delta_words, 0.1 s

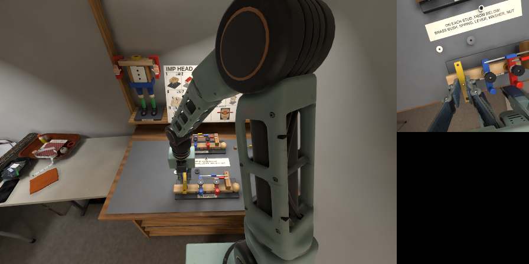R -59 606 346, 0 100 -1, 100 0 3, 15. Base. Camera 1588, 0 68 73, 100 0 0

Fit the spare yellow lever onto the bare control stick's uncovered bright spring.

R down 5 close 15 B500500500
